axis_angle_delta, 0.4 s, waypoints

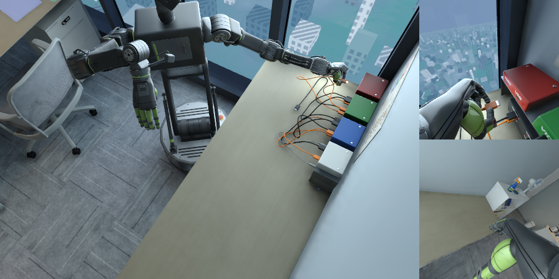R 501 -50 526, 0 0 -100, 100 0 0, 96, tips 15 -12 123, 21 106 124, 4 106 125, -13 107 122, -28 104 102. L 229 777 156, 30 39 -87, 79 -62 0, 4, tips 18 -33 107, 18 -59 109, 6 -45 62, -10 -42 56, -22 -42 51. Base. Camera 1136 160 1526, -45 -3 -89, 10 99 -8

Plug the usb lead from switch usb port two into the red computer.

right position: 0.0 0.0 0.0
left position: 2.2 2.8 -0.6; rotation: -0.22 -0.64 -0.74 0.7; gripper: 0.0; thumb: 0.2 -1.9 -1.1; index: 0.5 2.0 -1.3; middle: 0.0 0.0 0.0; ring: 0.0 0.0 0.0; little: 0.1 0.1 0.0
base: 0.0 0.0 0.0
